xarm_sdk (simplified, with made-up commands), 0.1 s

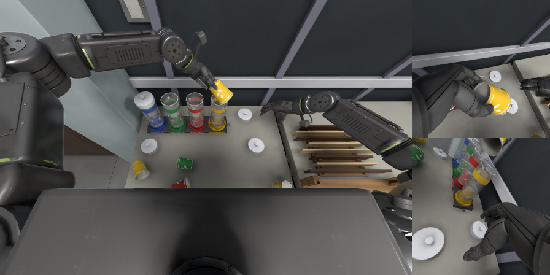R 477 -295 128, 2 6 -100, 61 79 6, 75, tips 13 -5 104, 18 83 105, 3 84 105, -11 84 102, -23 82 89. L 527 -34 275, -40 -67 -62, -86 4 52, 42, tips 13 -12 104, 18 -67 105, 4 -66 105, -10 -61 102, -23 -63 92. Base. Head 0 63. Camera 117 -2 649, 45 0 -89, 0 -100 0
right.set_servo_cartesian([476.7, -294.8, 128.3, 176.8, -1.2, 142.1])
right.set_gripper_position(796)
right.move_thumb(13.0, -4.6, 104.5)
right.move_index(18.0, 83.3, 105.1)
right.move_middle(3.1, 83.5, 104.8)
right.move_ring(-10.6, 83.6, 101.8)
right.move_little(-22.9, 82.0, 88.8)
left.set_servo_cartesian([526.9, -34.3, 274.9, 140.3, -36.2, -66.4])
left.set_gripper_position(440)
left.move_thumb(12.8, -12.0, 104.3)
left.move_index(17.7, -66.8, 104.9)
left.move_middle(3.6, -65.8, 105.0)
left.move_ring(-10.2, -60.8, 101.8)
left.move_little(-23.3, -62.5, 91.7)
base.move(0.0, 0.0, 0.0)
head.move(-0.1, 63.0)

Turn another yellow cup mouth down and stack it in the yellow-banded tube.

right.set_servo_cartesian([477.9, -303.7, 121.7, 179.7, 0.2, 141.1])
right.set_gripper_position(789)
right.move_thumb(13.1, -4.6, 104.5)
right.move_middle(3.2, 83.7, 105.3)
right.move_ring(-10.6, 83.7, 101.7)
right.move_little(-23.2, 84.1, 88.6)
left.set_servo_cartesian([536.4, -47.4, 278.6, 151.4, -31.6, -78.4])
left.set_gripper_position(286)
left.move_thumb(12.8, -17.2, 103.7)
left.move_index(17.6, -64.1, 104.7)
left.move_middle(3.7, -63.4, 104.5)
left.move_ring(-10.2, -60.7, 101.8)
left.move_little(-23.3, -62.4, 91.7)
head.move(-0.1, 62.9)
